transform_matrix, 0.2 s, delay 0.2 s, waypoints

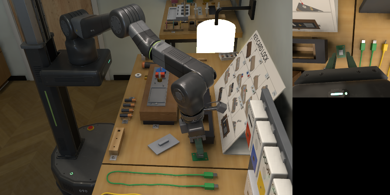R 620 -568 52, 17 2 -99, 11 -99 0, 32. Camera 584 -1263 721, -14 81 -56, 99 12 -8
matrix: 0.979 0.111 0.169 0.620 0.109 -0.994 0.019 -0.568 0.171 0.000 -0.985 0.052; gripper: 0.032

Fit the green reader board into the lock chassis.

matrix: 0.978 0.114 0.173 0.621 0.112 -0.993 0.024 -0.567 0.174 -0.004 -0.985 0.034
